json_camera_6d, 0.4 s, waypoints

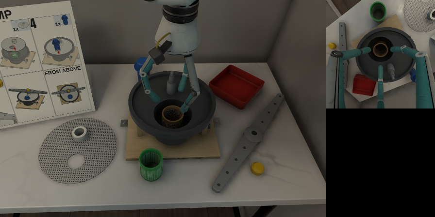R 25 -25 574, -2 66 75, -53 -64 56, 62, tips 0 -38 199, 33 19 200, -32 19 199. Base. Camera 560, 1 -66 -75
{"arm": {"position": [0.025, -0.025, 0.574], "rotation": [-0.850, 0.384, -0.360, -0.526, -0.643, 0.557], "gripper": 0.062, "thumb": [0.000, -0.038, 0.199], "index": [0.033, 0.019, 0.200], "middle": [-0.032, 0.019, 0.199]}, "base": [0.000, 0.000, 0.000]}

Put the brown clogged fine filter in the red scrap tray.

{"arm": {"position": [0.024, 0.012, 0.616], "rotation": [-0.850, 0.387, -0.358, -0.527, -0.646, 0.553], "gripper": 0.062, "thumb": [0.000, -0.037, 0.199], "index": [0.033, 0.018, 0.200], "middle": [-0.032, 0.019, 0.199]}, "base": [0.000, 0.000, 0.000]}
